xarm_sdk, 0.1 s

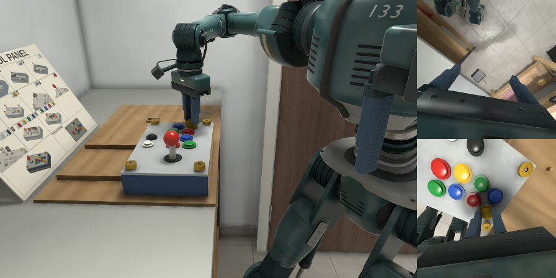R 271 -336 94, -1 0 -100, 20 -98 0, 23. L 335 289 256, 0 0 -100, 0 100 0, 110. Base. Camera 585 398 401, -40 -81 -42, -89 45 -1
right.set_servo_cartesian([271.5, -335.7, 94.5, 180.0, 0.3, 11.4])
right.set_gripper_position(177)
left.set_servo_cartesian([334.9, 289.3, 255.8, -180.0, 0.0, 180.0])
left.set_gripper_position(850)
base.move(0.0, 0.0, 0.0)

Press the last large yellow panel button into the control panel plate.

right.set_servo_cartesian([271.5, -335.5, 94.7, 180.0, 0.2, 11.5])
right.set_gripper_position(0)
left.set_servo_cartesian([334.9, 289.5, 255.7, -180.0, 0.0, 180.0])
base.move(-0.1, -0.1, 0.0)
